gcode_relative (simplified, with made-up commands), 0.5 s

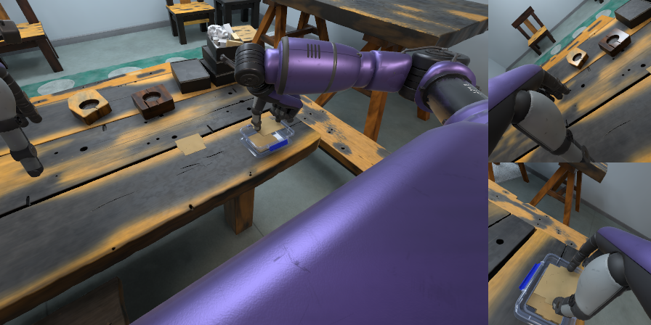R 703 -558 114, 16 0 -99, -2 -100 0, 51, tips 26 28 217, 26 131 219, 11 79 110, -17 75 98, -39 74 89. L 726 129 333, 0 0 -100, -100 0 0, 168, tips 26 19 216, 37 -182 218, 7 -183 219, -22 -184 213, -49 -181 180. Camera 125 -45 685, 57 -39 -73, -56 -83 1

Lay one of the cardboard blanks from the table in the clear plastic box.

T1 G91 G1 X0.8 Y-0.2 Z-36.8 A0.0 B0.2 C0.0 S35.2
